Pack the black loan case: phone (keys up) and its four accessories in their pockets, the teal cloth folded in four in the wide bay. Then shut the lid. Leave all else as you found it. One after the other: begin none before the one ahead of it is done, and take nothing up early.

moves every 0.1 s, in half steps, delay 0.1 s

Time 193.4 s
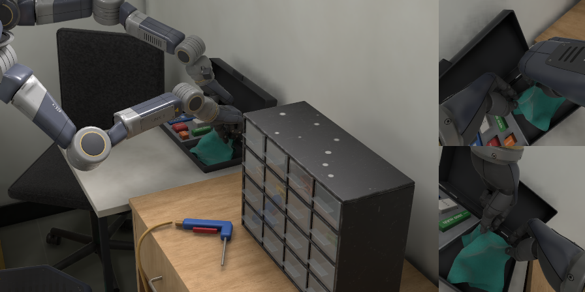C530 R505746694512597519579479557000t515537626i525550626m506551627r490543556l478542551e421715616 L496745710481596481407476471000t515461624i524450625m506450625r490457556l478458551e416669756

R475468488496500505500e504494488 L479466490501496502500
R475468488e504490485 L478468489501498502500
R475470488498502504500 L475470488500498503500
R474470487 L474470487500498503500
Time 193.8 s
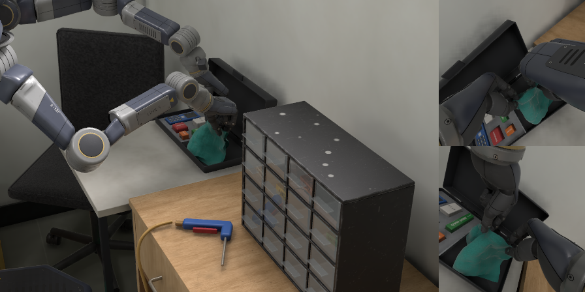C530 R500739692509598518580482557000t515537626i525550626m506551627r490543556l478542551e421714613 L492738708480596481408475469000t515461624i524450625m506450625r490457556l478458551e416662758

R472472488497500502500 L472474488501498504500
R472474488497500502500 L472474488501498504500
R478478489498500504500 L478480489500498503500
R484484491 L484484491
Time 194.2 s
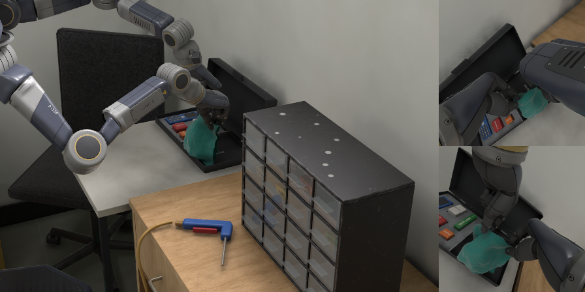C530 R495734689508598516581485557000t515537626i525550626m506551627r490543556l478542551e420714611 L487733705478596481409473468000t515461624i524450625m506450625r490457556l478458551e415659759

R491490497 L489490495
hold
hold
hold
